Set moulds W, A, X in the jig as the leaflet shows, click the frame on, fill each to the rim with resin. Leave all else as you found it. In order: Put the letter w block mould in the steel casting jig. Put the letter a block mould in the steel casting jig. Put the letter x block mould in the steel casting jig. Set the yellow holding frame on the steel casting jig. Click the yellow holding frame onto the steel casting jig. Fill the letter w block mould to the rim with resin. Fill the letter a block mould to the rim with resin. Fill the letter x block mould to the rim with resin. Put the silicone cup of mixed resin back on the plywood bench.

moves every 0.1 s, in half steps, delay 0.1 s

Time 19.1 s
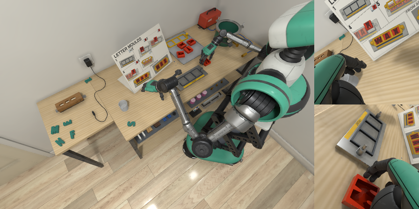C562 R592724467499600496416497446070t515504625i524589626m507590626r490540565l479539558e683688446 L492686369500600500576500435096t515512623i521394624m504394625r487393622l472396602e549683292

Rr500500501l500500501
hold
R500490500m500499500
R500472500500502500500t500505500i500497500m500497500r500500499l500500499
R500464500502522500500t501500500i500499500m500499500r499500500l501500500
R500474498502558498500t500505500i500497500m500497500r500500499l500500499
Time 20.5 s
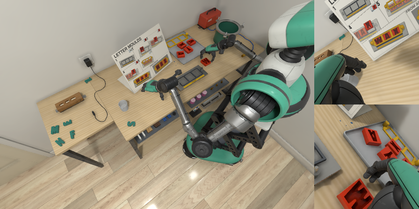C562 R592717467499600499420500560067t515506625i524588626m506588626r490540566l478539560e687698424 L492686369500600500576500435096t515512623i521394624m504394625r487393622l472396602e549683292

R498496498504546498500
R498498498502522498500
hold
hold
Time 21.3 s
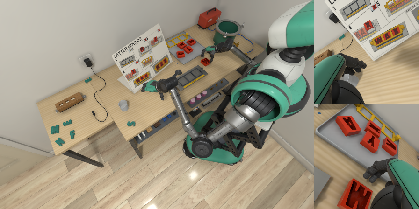C562 R592718467500600500445500584066t515506625i523588626m506588626r490540566l478539560e680701418 L492686369500600500576500435096t515512623i521394624m504394625r487393622l472396602e549683292

R502530502t500505500i500497500m500497500r500500499l500500499
R502526500t500498500i500501500m500501500r500500501l500500501
R500518500
hold
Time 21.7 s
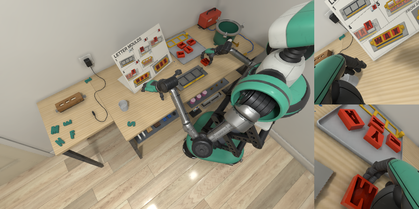C562 R593724467500600500445500584062t515509625i523586626m506586626r490540566l479539560e682701416 L492686369500600500576500435096t515512623i521394624m504394625r487393622l472396602e549683292

hold
Rl500500499
Rt500503500i500496500m500495500
hold
Rt500503500i500496500m500495500
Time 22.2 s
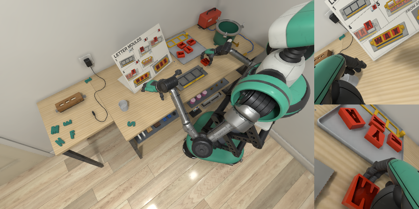C562 R592724467500600500445500584062t515508625i523585626m506585626r490540566l478539559e682701416 L492686369500600500576500435096t515512623i521394624m504394625r487393622l472396602e549683292

Rt500503500i500495500m500495500
Rt500503500i500495500m500499500
Rt500500499i500500499
Rt500505500i500499500m500498499r500500499
Rt501511500i500497500m500494499r500500497l501500497
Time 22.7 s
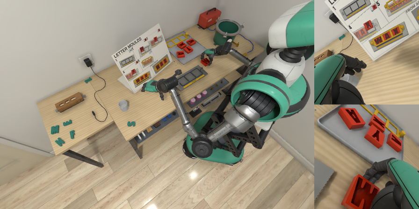C562 R592724467500600500445500584058t515509624i524582625m506582626r490540566l478539559e682701416 L492686369500600500576500435096t515512623i521394624m504394625r487393622l472396602e549683292

Rt501513499i500495500
Ri500494500m500494499r500500497
Rt500513498i499492499m500492498r500500497l501501497
Rm500491498
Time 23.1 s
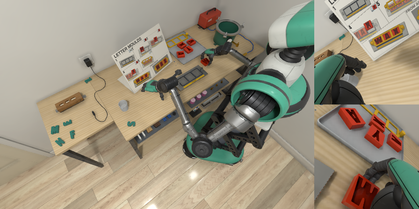C562 R592724467500600500445500584054t516512624i524581625m507581625r490540563l479539556e682701416 L492686369500600500576500435096t515512623i521394624m504394625r487393622l472396602e549683292

Ri499492499r500500497
Rr500500497l500500498
hold
Rt501513499i500494500m499493499r500501497l500500498
hold
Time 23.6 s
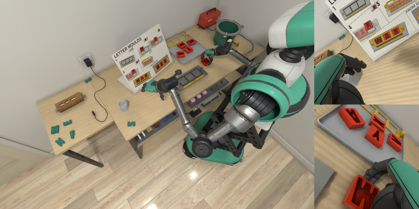C562 R592724467500600500445500584053t515512624i523580625m507580625r490540559l479540553e682701416 L492686369500600500576500435096t515512623i521394624m504394625r487393622l472396602e549683292

R500496500
R500476500m500493499r500501499l500501499
R500452500
R500438500
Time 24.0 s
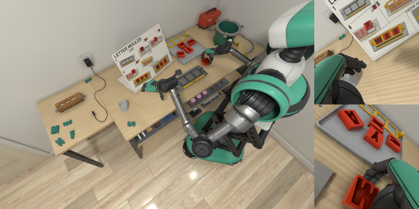C562 R593722467500600500445500584053t515512624i524580625m506579625r490541557l479540552e681701416 L492686369500600500576500435096t515512623i521394624m504394625r487393622l472396602e549683292

R500440500r499501499l500501499
R500462500
R500484500
hold
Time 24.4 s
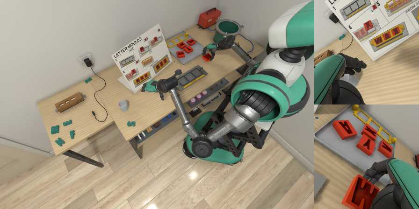C562 R593712467500600500445500584053t515512624i524580625m506579625r490542556l478542551e678701419 L492686369500600500576500435096t515512623i521394624m504394625r487393622l472396602e549683292

hold
hold
B501504503
B504515510
B508530520
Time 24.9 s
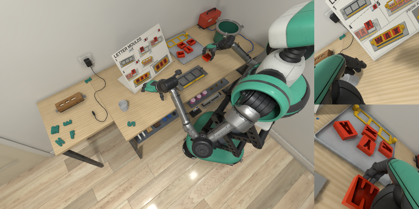C562 R592712467500600500445500583053t515512624i524580625m506579625r490542556l478542551e677701419 L492686368499600500576500435096t515512623i521394624m504394625r487393622l472396602e549683292

B512544529
B513553535
B514557537
B513553535
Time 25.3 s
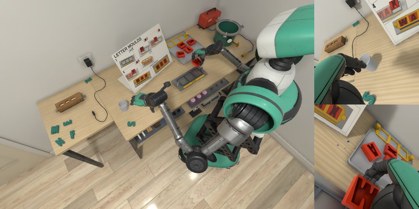C562 R567712451500600500438500579053t515512624i524580625m506579625r490542556l478542551e659701413 L475687344500600500581500442096t515512623i521394624m504394625r487393622l472396602e540683276

B511544529
B508530521
B504515510
hold
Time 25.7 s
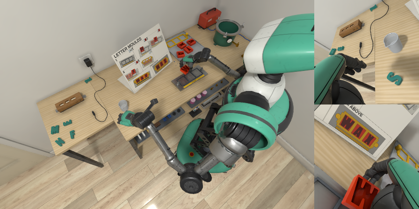C562 R546712436500600501433500574053t515512624i524580625m506579625r490542556l478542551e639701404 L463687322500600501585500448096t515512623i521394624m504394625r487393622l472396602e532683257

hold
hold
hold
hold
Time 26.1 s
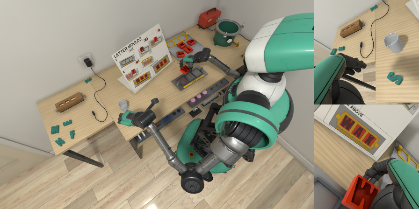C562 R547712437500600500432500574053t515512624i524580625m506579625r490542556l478542551e638701403 L464686323500600500585500448096t515512623i521394624m504394625r487393622l472396602e532683256

R495494482500504500500
R493488466500508500500
R487480445500512500500
R482480429500516500500
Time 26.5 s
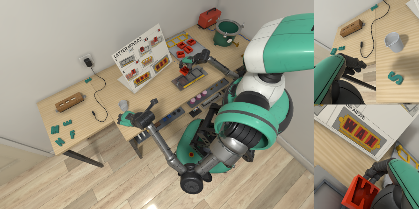C562 R546711433500600500434500575053t515512624i524580625m506579625r490542556l478542551e637702402 L463686323500600500585500448096t515512623i521394624m504394625r487393622l472396602e532683256

R482490429500514500500
R485502445500512500500e481502492
R493514470e496500502
R499518490e506498503
